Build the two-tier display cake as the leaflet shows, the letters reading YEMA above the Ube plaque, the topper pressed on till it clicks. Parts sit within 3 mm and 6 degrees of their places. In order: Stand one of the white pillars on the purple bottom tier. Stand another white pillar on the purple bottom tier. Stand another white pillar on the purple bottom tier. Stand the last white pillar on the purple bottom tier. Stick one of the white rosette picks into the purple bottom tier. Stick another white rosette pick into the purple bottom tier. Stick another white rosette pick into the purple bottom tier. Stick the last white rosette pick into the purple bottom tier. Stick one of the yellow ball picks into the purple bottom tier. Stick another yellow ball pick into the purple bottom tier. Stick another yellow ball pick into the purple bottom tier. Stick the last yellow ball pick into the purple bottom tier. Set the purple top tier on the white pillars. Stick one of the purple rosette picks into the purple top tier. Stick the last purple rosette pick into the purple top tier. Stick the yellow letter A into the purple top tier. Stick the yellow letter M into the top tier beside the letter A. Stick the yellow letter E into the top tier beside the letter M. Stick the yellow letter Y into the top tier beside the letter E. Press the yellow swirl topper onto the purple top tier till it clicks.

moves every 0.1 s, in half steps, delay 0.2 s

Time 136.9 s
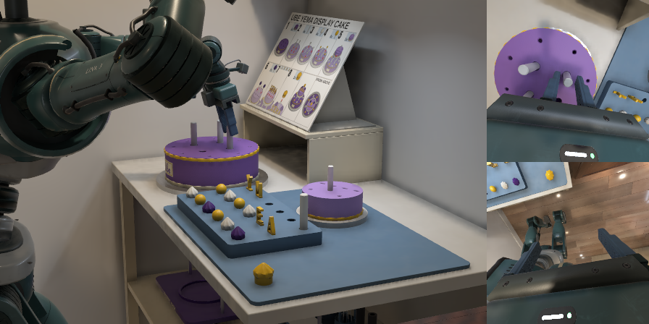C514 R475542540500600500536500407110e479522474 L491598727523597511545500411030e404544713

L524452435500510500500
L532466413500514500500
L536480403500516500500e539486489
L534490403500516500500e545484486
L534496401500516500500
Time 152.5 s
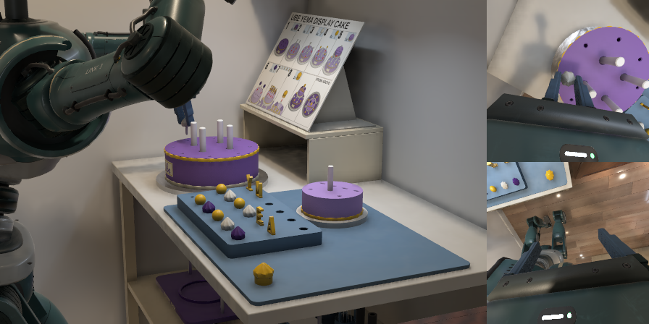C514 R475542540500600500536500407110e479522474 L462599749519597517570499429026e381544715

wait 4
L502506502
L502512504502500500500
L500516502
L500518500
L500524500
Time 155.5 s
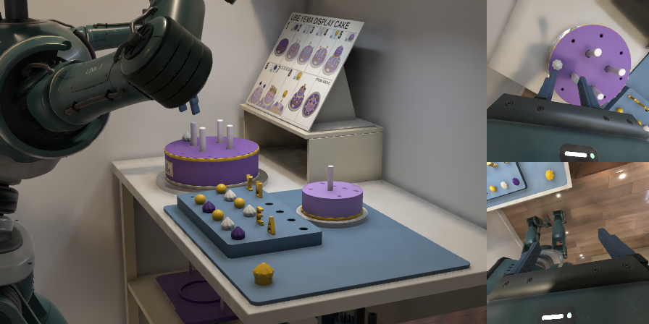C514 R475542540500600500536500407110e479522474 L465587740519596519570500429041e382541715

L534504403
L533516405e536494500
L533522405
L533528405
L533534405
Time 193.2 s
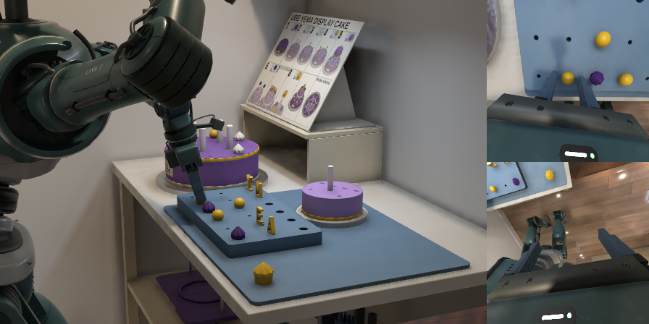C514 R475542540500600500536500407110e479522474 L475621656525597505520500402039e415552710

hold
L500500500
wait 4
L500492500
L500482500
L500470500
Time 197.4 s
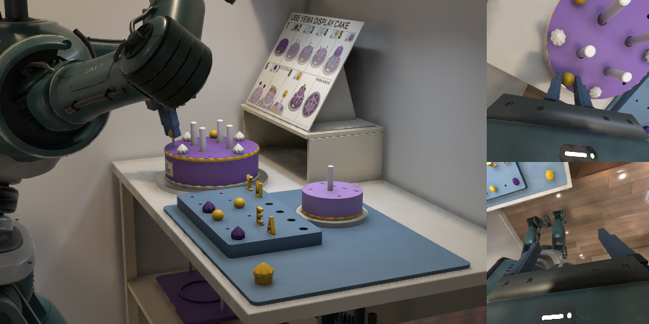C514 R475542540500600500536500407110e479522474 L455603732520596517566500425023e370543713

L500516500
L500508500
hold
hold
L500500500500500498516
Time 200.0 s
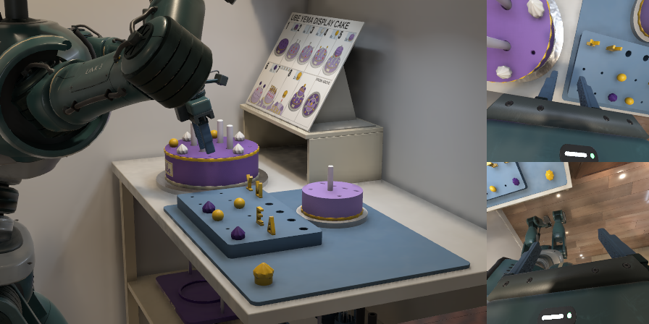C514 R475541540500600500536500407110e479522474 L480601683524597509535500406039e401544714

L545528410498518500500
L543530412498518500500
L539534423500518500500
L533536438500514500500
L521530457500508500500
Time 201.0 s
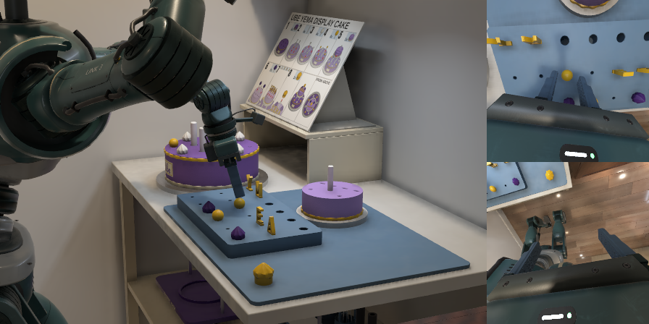C514 R475542540500600500536500407110e479522474 L497615648526597503511500401039e433551701

hold
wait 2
L500514500
L502526502
L502532502
L500528500500500500461
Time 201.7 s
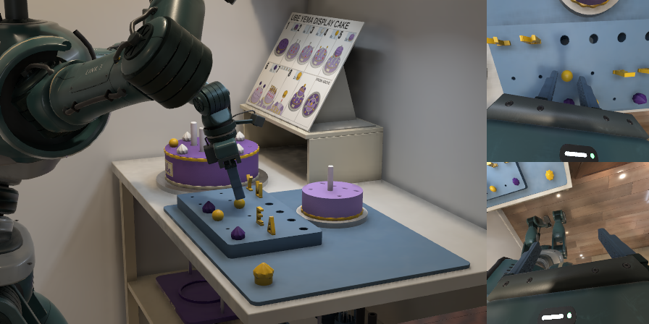C514 R475542540500600500536500407110e479522474 L497617648526597502511499401039e433551701

L498518500
L500506500
hold
L500502500
hold
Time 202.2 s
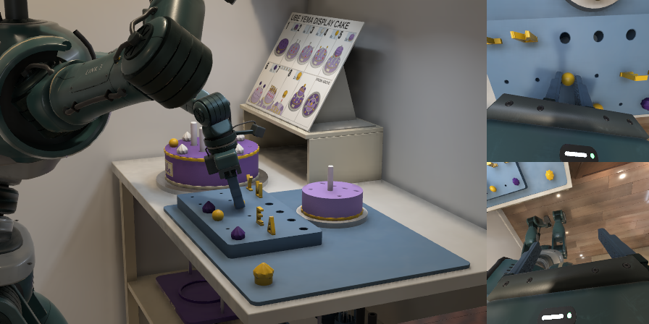C514 R475542540500600500536500407110e479522474 L497622648526597502511499401023e433554700

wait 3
L500494500
L500484500
L500468500
L500458504
L503448524500498500500
L504442546500496500500
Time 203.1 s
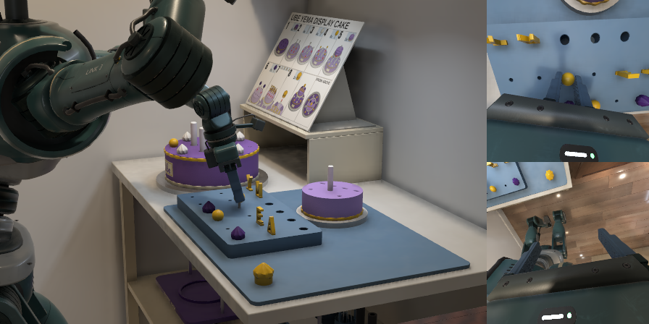C514 R475542540500600500536500407110e479522474 L497617648526597502511499401023e433553701

L505446570500492502500e465464525
L507448588500490500500
L508454596500488500500
L506460600500488500500
L507466602500488502500
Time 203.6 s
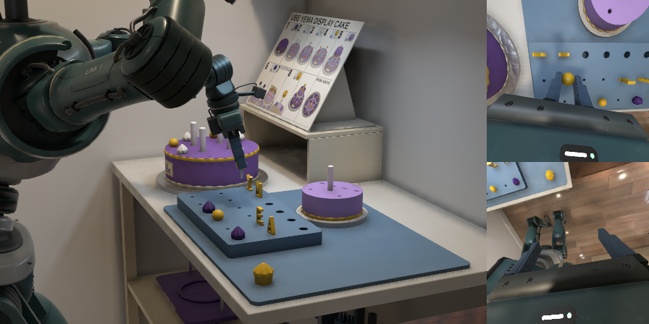C514 R475542540500600500536500407110e479522474 L499603666526596504517499401023e425545706

L507468602500488502500
L509470604500488500500
L509474604502488500500e479488507
L507480606502488500500e488486503
L507484606500488500500
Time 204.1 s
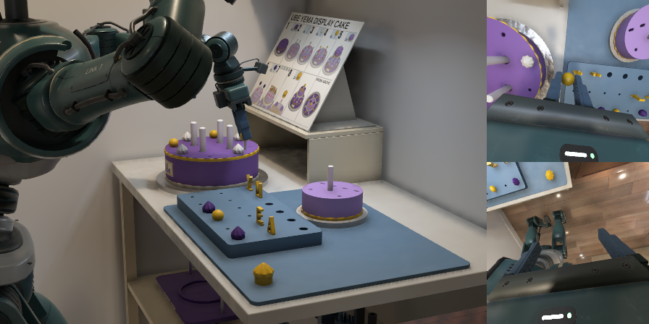C514 R475542540500600500536500407110e479522474 L501594694525597506528499404023e416542710

L507492606500488500500
L507500604502488500500
L507518592502488500500
L507532576502490500500
L504534548
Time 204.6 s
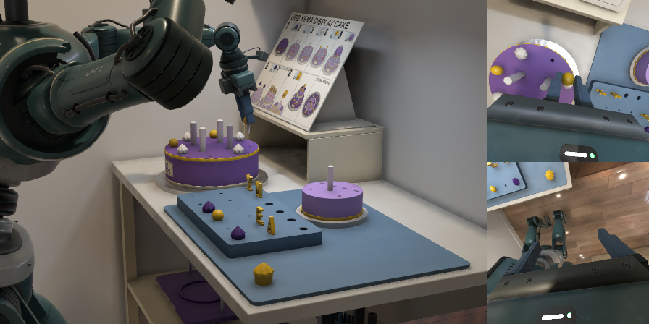C514 R475541540500600500536500407110e479522474 L503591723524597509539499408023e415541710

L503528522
L501516506
L500506500
L500502498500498500500
hold
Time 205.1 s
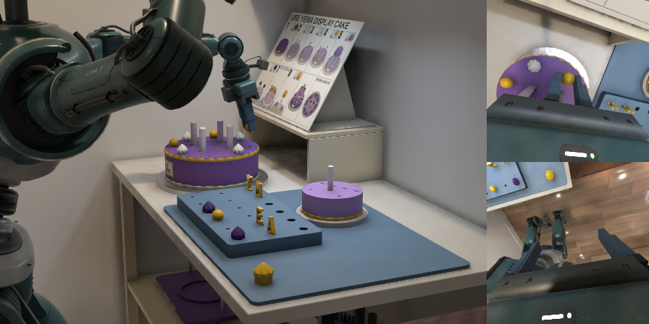C514 R475542540500600500536500407110e479522474 L504598732523597511542500409023e418544709

hold
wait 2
L500510500500500498500
L500520500501500496500
L500524500e498502502
L500522500
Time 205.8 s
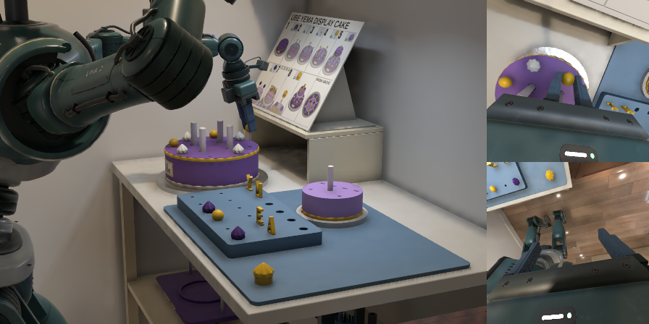C514 R475542540500600500536500407110e479522474 L504599731524597511543500410023e418545709

L500526500
L500530500
L500524500
L500516500
hold
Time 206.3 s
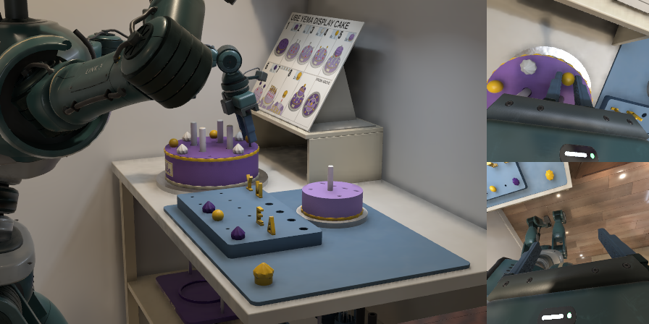C514 R475542540500600500536500407110e479522474 L504606731525596511543500410023e417547709

hold
hold
L500502500500500500516
hold
hold
hold
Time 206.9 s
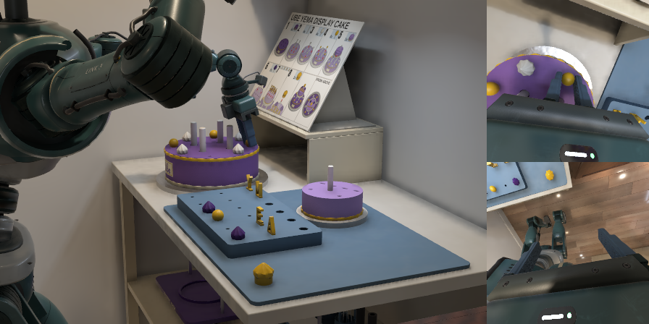C514 R475542540500600500536500407110e479522474 L504608731525596511543500410025e417547709

hold
hold
L500484500
L500466498
L498452482500504500500
L493446463500506502500
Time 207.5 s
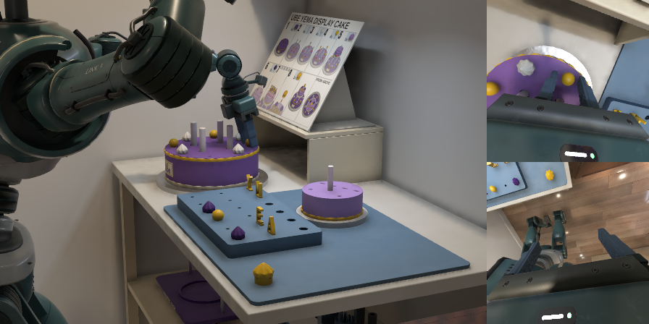C514 R475542540500600500536500407110e479522474 L504607731525596511543500410039e417547709

L490454437500510502500
L487468413500512500500
L483486399498514500500e479488509
L483496399498516500500
L483504399498516500500
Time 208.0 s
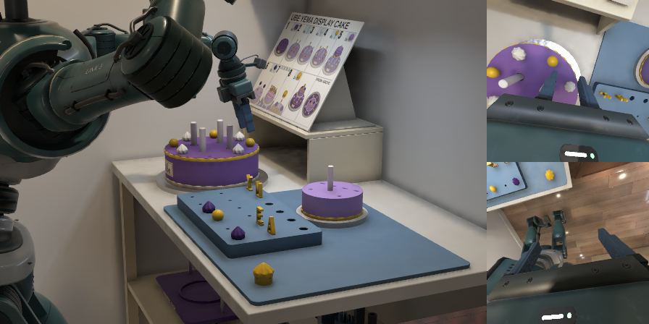C514 R475542540500600500536500407110e479522474 L502595718526596510536500407039e413543711

L483512397500514502500
L485514397500514502500
L485516397498516500500e516502496
L483520397498516500500e519500494
L483520399498516500500
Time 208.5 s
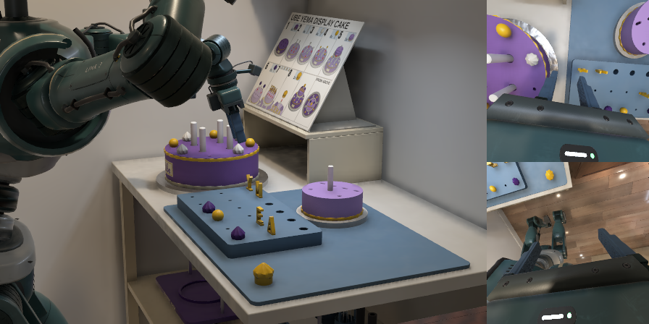C514 R475542540500600500536500407110e479522473 L497596690526596507523501403039e412543711

L484522401500514500500
L483524399500514502500
L484526401500514502500
L486528401498516500500e546510478
L483532399498516500500
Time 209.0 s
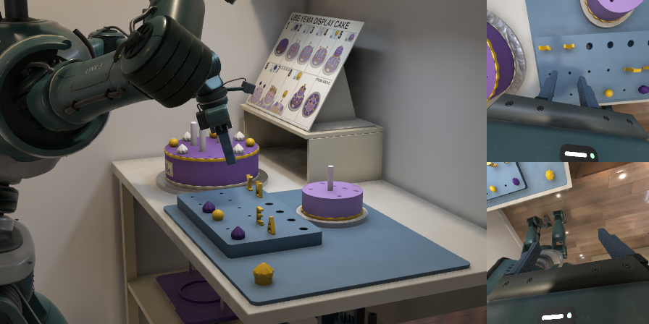C514 R475541540500600500536500407110e479522474 L492602662526596502509500400039e420545708

L484532405500514500500
L485534413500512500500
L489532427500510500500
L491528447498508500500
L494520470
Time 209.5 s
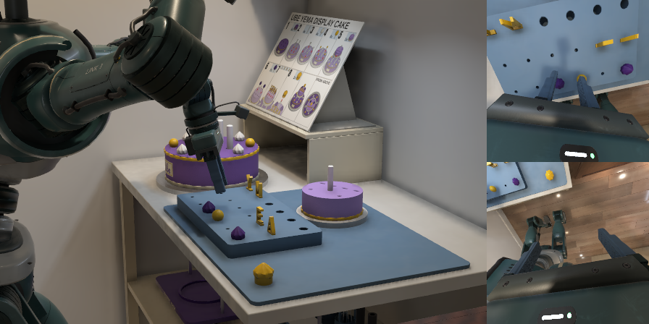C514 R475542540500600500536500407110e479522474 L488611636526597499495500400039e434549700

L497510488500502500500
hold
hold
hold
hold
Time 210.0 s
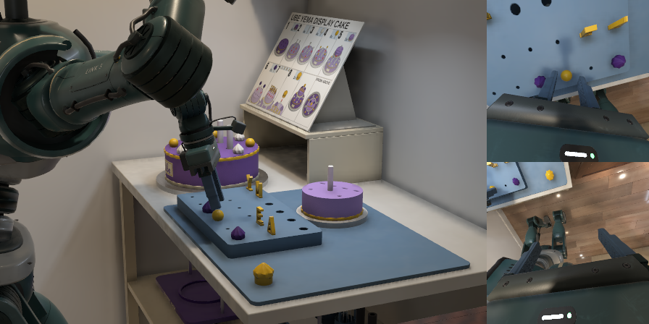C514 R475542540500600500536500407110e479522474 L486615628526597498491500400039e439553696

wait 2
L500506502
L500514502
L500524502
L500530502
L500526500
L502516500500500500461e502504498
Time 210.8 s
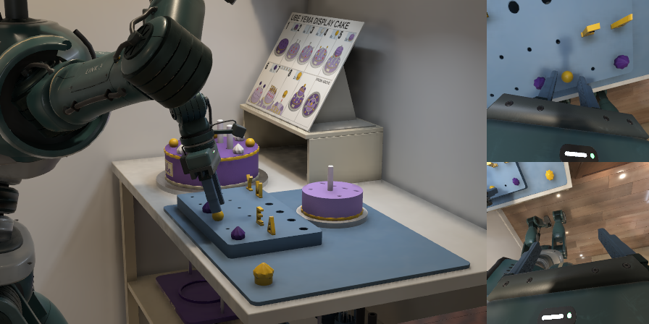C514 R475542540500600500536500407110e479522474 L486618629526597498491500400039e439554696

L500508500e502496500
L500504500
hold
hold
L500494500
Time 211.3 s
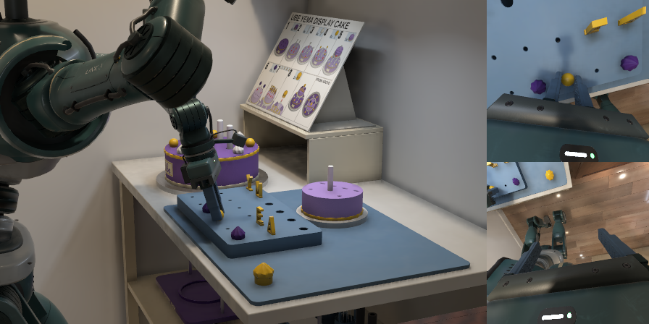C514 R475542540500600500536500407110e479522474 L486622629526597498491500400024e439555695

L500484500
L500470500
L499458504
L497450525500496500500
L496446551500490500500
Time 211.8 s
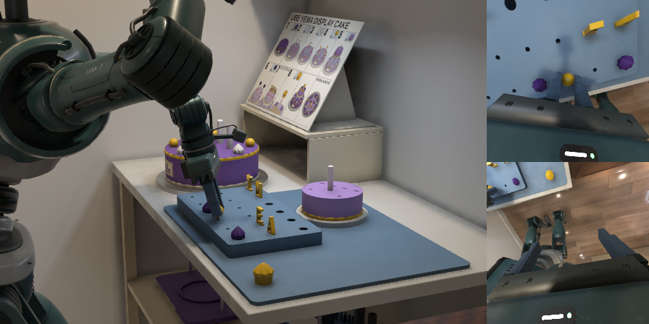C514 R475542540500600500536500407110e479522474 L486618629526597498491500400023e439554696

L494452577500486500500
L492460596500482500500
L489468604500482500500e425474542
L489472606500482502500
L489476608500480502500
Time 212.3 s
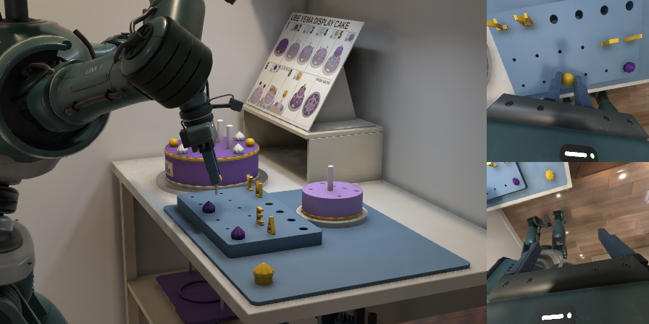C514 R475542540500600500536500407110e479522474 L485605645526596500502500400023e427547705

L489480608500480500500
L490482610500480500500
L489486608500480500500
L490488610502480500500
L489492608502480502500e455492508
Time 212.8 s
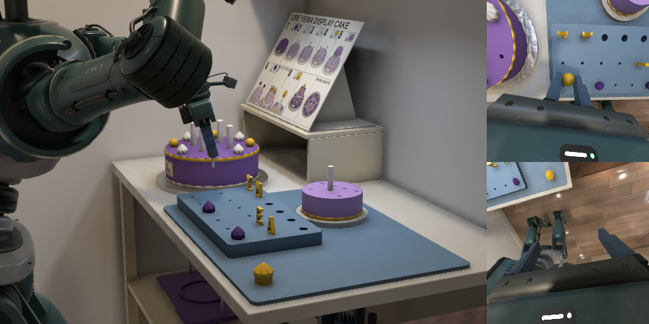C514 R475542540500600500536500407110e479522474 L482599674526597504519499402023e406543713

L489496602500480502500e463494507
L491502590500482500500e470500504
L494508563502488500500e480504500
L496510535502494500500e490502501
L498506516e496500500
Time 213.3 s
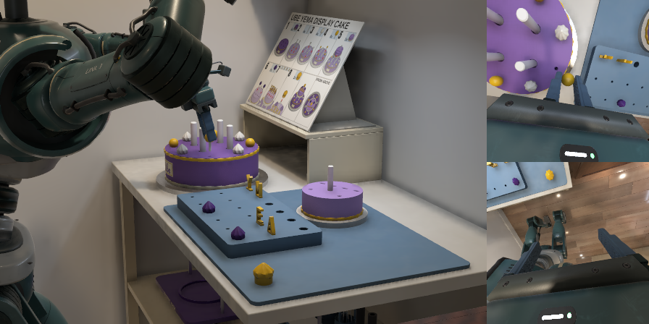C514 R475542540500600500536500407110e479522474 L479597703524597509537499407023e394543715

hold
L500500500
hold
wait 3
L500508498502500498500
L498516498
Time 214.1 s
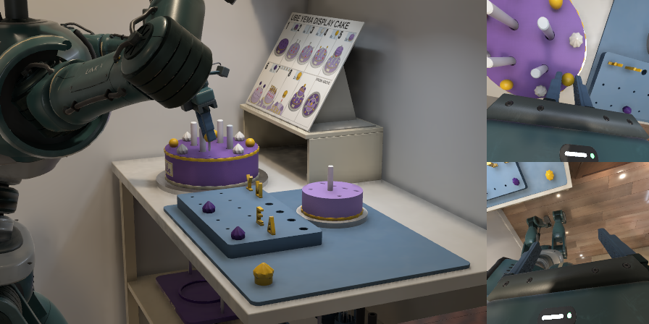C514 R475542540500600500536500407110e479522474 L479599707524597510540500408023e393543715

L498520498502500500500
L500520500
L502526500
L502530500
L500524500
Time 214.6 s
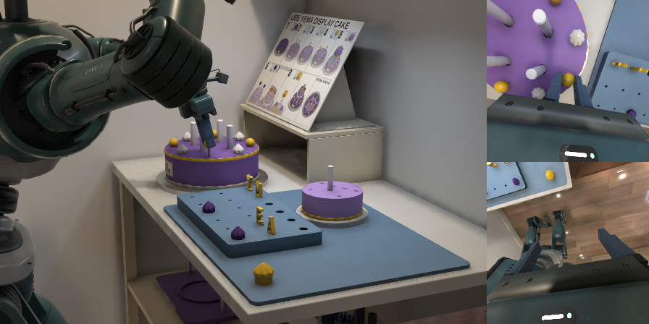C514 R475542540500600500536500407110e479522474 L479603707524596511540501408023e392544715

L500516500
L500508500
hold
hold
L500502498500500500516
hold
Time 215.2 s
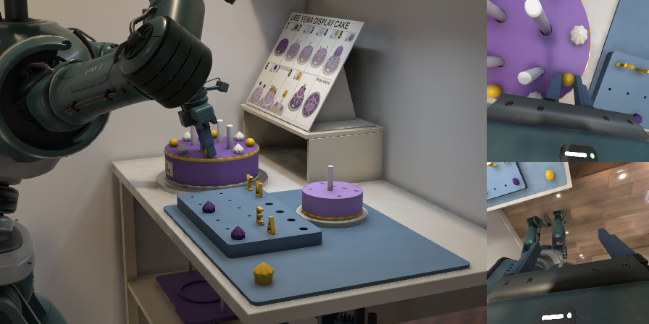C514 R475542540500600500536500407110e479522474 L479608707524596512540501408023e393545715

hold
hold
hold
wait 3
L500484502
L504468500
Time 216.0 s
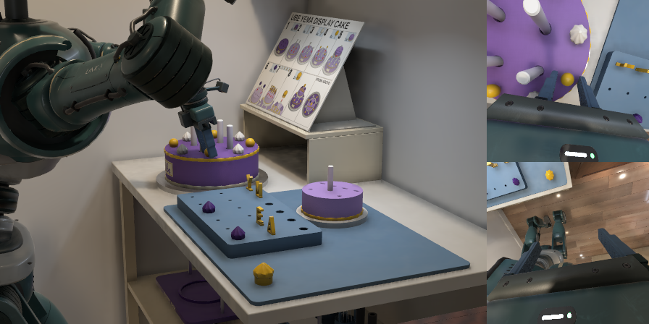C514 R475542540500600500536500407110e479522474 L479608707524596512540501408039e393545715

L520458483500508498500
L542456467500514498495
L562462450500520498500
L575472440500526498500e577488488
L583480435500530498500e583490484
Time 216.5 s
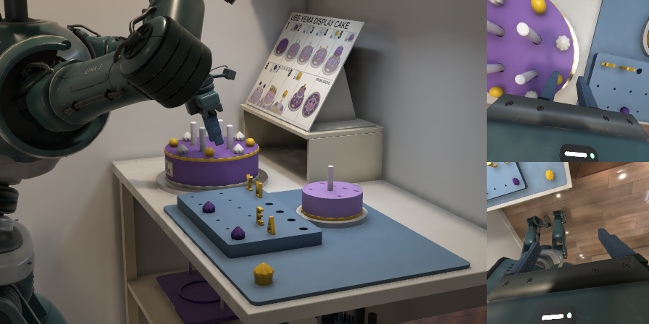C514 R475542540500600500536500407110e479522474 L485599702526596510533500406034e397544715

L583486435500528498500e582494476
L584490433501528496500e579498472
L584492431500530496500e580498466
L582496431500530496500e580502462
L582496433500528496500e577504456
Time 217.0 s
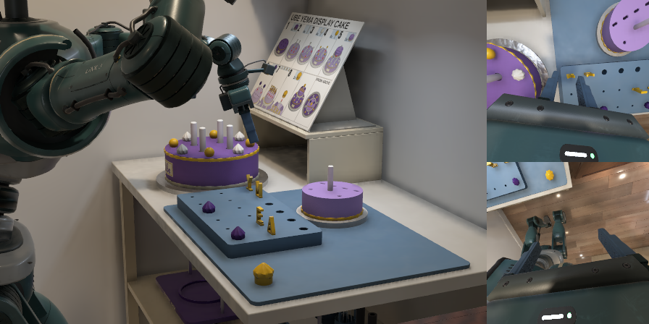C514 R475542540500600500536500407110e479522474 L507595684530595502506500400034e419542709

L582500433500528496500e576506450
L582502433500530496500e576504444
L582502433500530496500
L580504434500528496500
L573510439498526498500
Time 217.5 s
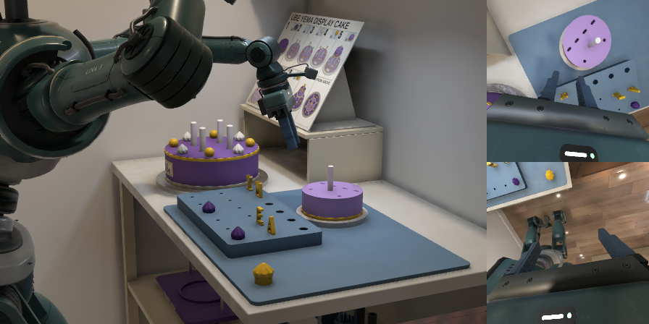C514 R475542540500600500536500407110e479522474 L530594666532595493478500402034e440543696

L564514448500522498500
L544516464500516498500
L524512479500508498500
L509508493500504498500
hold
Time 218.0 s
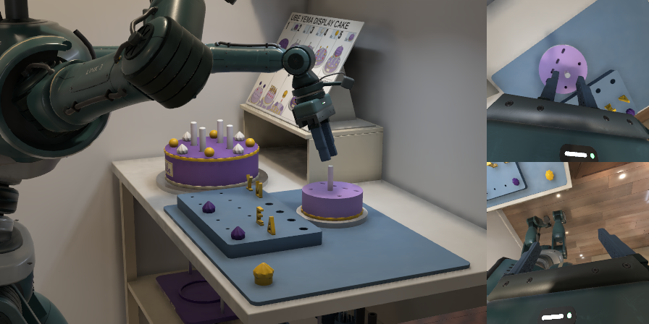C514 R475542540500600500536500407110e479522474 L547597652531594486459499409034e456546676

hold
hold
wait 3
L504508500
L506516499
L506530499
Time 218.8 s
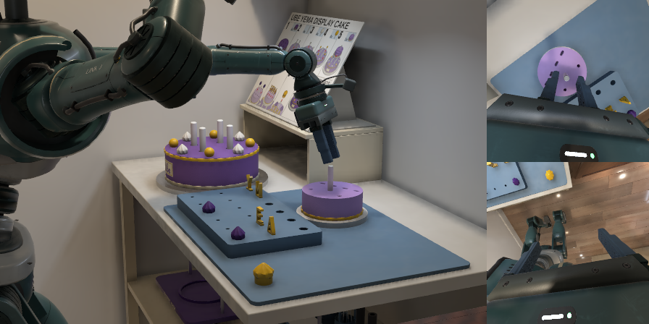C514 R475542540500600500536500407110e479522474 L547598652531594485458500409034e457546675

L504540500
L502546500
L500544500
L500534500
L500522500
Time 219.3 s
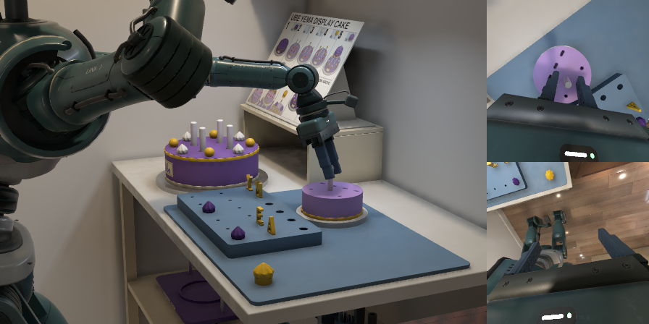C514 R475542540500600500536500407110e479522474 L549608651531594485458500409034e458551672

hold
hold
L500500500500500500466
L500502500
hold
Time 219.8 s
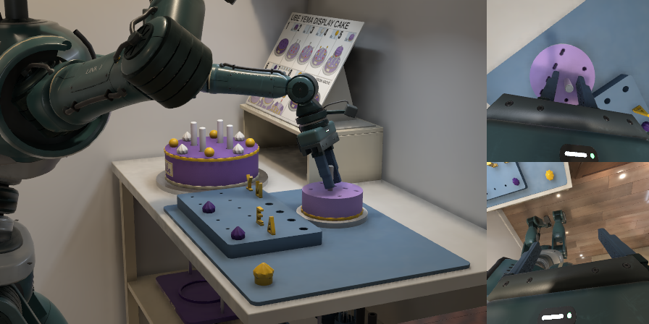C514 R475542540500600500536500407110e479522474 L549612651531594485458500409034e458554671

hold
hold
hold
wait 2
L500490500e502488502
L498480502500498500500
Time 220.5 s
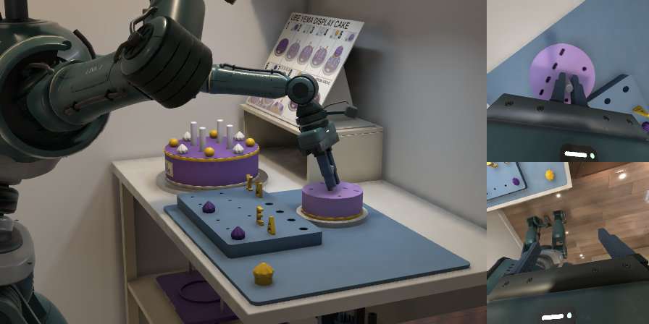C514 R475542540500600500536500407110e479522474 L549612651531594485458500409011e458554671

L493470511500488500500
L486466520500476500500
L481464529500468498500
L478466533500464498500
L474468535500464500500
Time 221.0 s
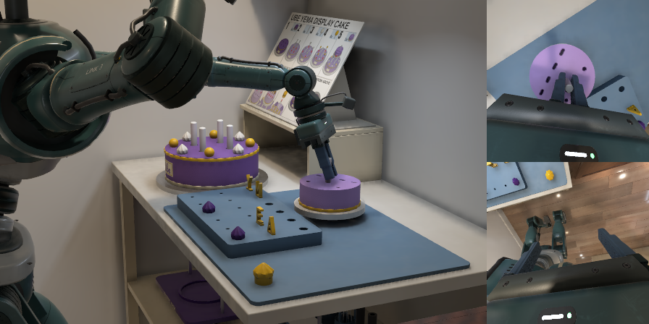C514 R475542540500600500536500407110e479522474 L547607654532594488467499406011e456550675

L472468538500464502500
L471468540500464500500e478474533
L469468540500464500500e474472533
L465466543500462500500
L465468543500464500500
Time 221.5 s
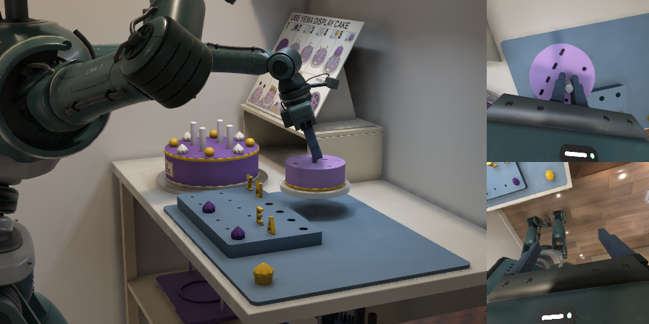C514 R475542540500600500536500407110e479522474 L540598663535594500501499400011e450544686

L465468545500464500500
L465468545500464500500
L464468547500462500500
L464470547500462500500
L464470547500464500500e474476519
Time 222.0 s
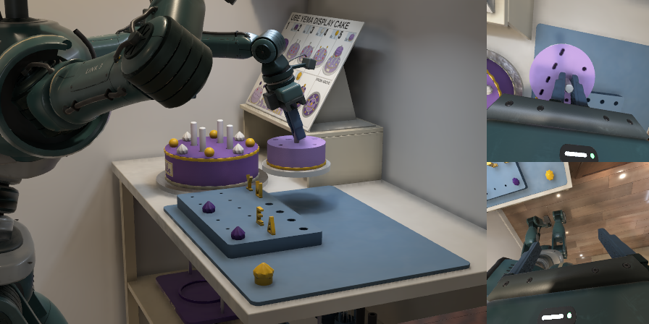C514 R475542540500600500536500407110e479522474 L530590675533594511535499406011e442539694

L462470547500464500500
L461470545500464502500
L461470545500464502500
L461472545500464500500
L460472547502464500500
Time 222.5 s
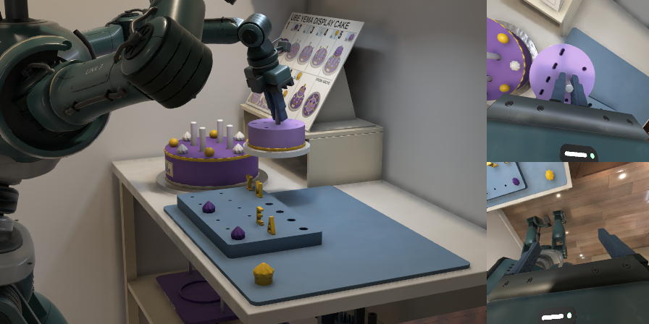C514 R475542540500600500536500407110e479522474 L520582688526594522566499425011e435534699

L461474545502464500500
L461474545500462500500
L461476545500464500500
L461476545500464500500e475488511
L461478543500464500500e479486509
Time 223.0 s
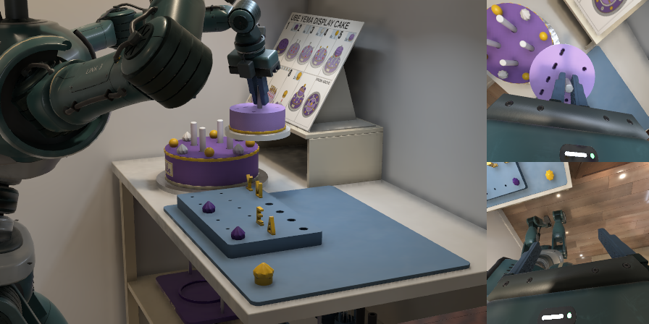C514 R475542540500600500536500407110e479522474 L509575701517594530588500452011e428531703

L461480543500464500500e481490508
L461482543500464500500e483496508
L461482541500464500500e487492506
L463484541500462500500
L463486541502462500500
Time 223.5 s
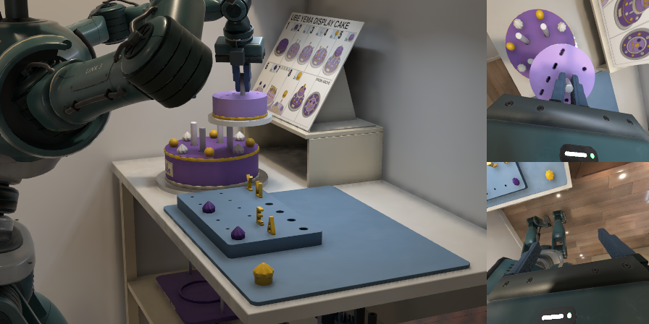C514 R475542540500600500536500407110e479522474 L498569713506594533599499485011e422529706

L464490537502464502500
L466492536500464502500
L466496536500464500500
L468502532500464500500
L469508530500464500500
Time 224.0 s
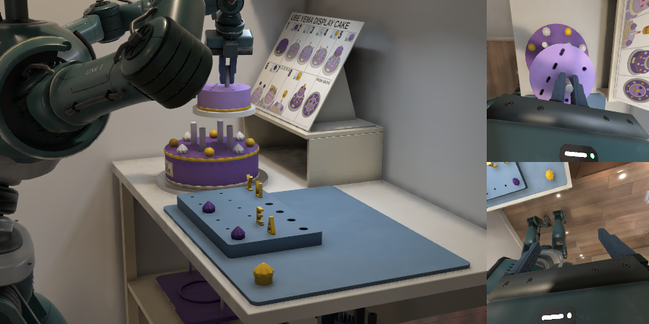C514 R475542540500600500536500407110e479522474 L488567724493594533598500520011e419528707

L475514525500464500500
L478522521500466500500
L484528514502470500500e500506502
L491522507502478500500
L496514502500488500500
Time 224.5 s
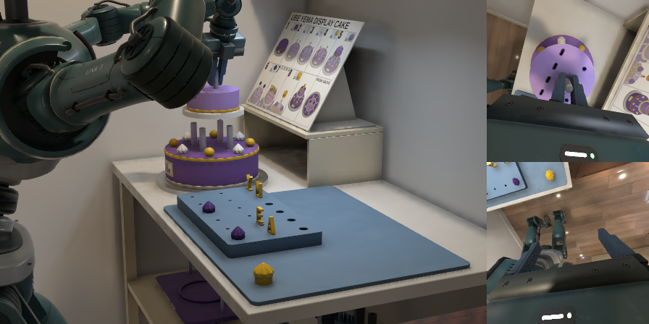C514 R475542540500600500536500407110e479522474 L481570732483594529585500552011e417531709

hold
L500502500
L500498500500500500500
hold
hold
